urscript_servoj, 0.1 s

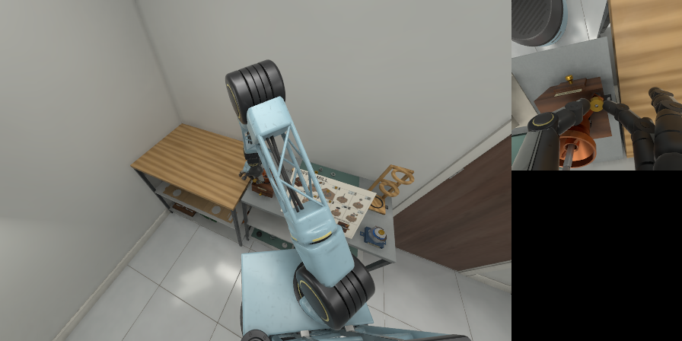R joints -27 46 -14 112 17 19 -45, 669 149 117, 10 -5 -99, 69 73 3, 20, tips 0 -23 175, 30 97 176, 0 20 178, -30 95 176. Torso joints 659. Base. Camera 16 197 986, 64 -5 -77, -8 -100 0
servoj([-0.4672, 0.8070, -0.2405, 1.9540, 0.2966, 0.3254, -0.7842])
rq_move(221)
set_thumb([0.000, -0.023, 0.175])
set_index([0.030, 0.097, 0.176])
set_middle([0.000, 0.020, 0.178])
set_ring([-0.030, 0.095, 0.176])
set_torso([0.659])
set_base([0.000, 0.000, 0.0000])

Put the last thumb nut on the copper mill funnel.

servoj([-0.5329, 0.8272, -0.3147, 1.9385, 0.3796, 0.3642, -0.6045])
rq_move(246)
set_thumb([0.000, -0.018, 0.174])
set_middle([0.000, 0.009, 0.174])
set_ring([-0.030, 0.095, 0.175])
set_base([0.000, 0.000, -0.0001])
